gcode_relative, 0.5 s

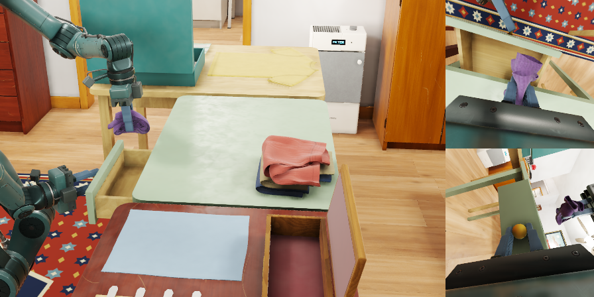R 372 12 669, 78 62 -1, 1 0 100, 28. L 465 56 804, 9 -1 -100, 6 100 0, 13. Base. Camera 707 -1367 1414, 0 90 -43, 100 0 0

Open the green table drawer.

T1 G91 G1 X-23.1 Y1.9 Z0.0 A-0.1 B0.0 C8.8 S0.0
T2 G91 G1 X-7.2 Y-18.1 Z-25.2 A-0.1 B0.2 C-2.4 S9.6
